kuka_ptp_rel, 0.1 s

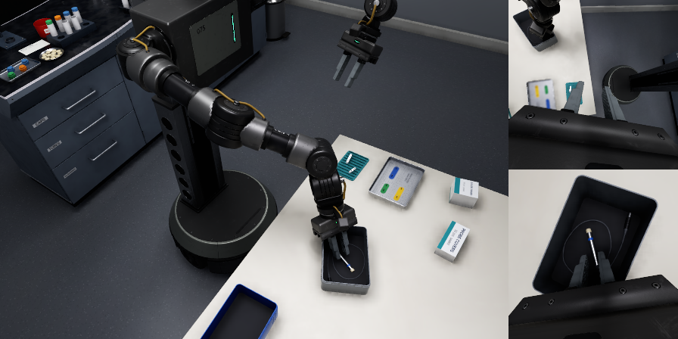R joints 88 10 -119 46 -55 -7 -25, 764 -254 22, 43 -19 -88, -41 -91 0, 19. L joints 125 20 -120 88 -38 49 73, 555 61 317, -14 -51 -85, -96 26 0, 35. Torso joints 751. Camera 979 -813 966, -46 51 -73, 78 62 -6

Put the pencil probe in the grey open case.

R: PTP_REL {A1 0.29, A2 0.09, A3 0.10, A4 0.23, A5 -0.25, A6 0.03, A7 0.04}
